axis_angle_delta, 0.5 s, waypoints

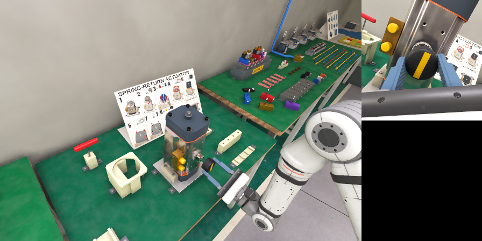R 582 36 891, 95 26 15, 15 -85 50, 47. Base. Camera 311 390 1451, 61 -46 -65, -54 -84 8

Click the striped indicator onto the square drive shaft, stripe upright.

position: 2.1 0.5 0.0; gripper: 3.7
base: 0.0 0.0 0.0
